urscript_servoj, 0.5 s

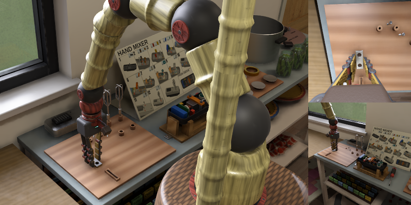R joints 7 40 40 77 0 22 -4, 598 -70 31, 0 0 -100, -6 -100 0, 24. Torso joints 377. Base. Camera -300 695 1038, 53 -64 -55, -75 -66 5
servoj([0.1247, 0.6980, 0.6998, 1.3510, 0.0062, 0.3924, -0.0718])
rq_move(209)
set_torso([0.377])
set_base([0.000, 0.000, 0.0000])

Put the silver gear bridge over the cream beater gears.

servoj([0.1212, 0.6932, 0.7032, 1.3557, -0.0100, 0.3835, -0.0532])
rq_move(229)
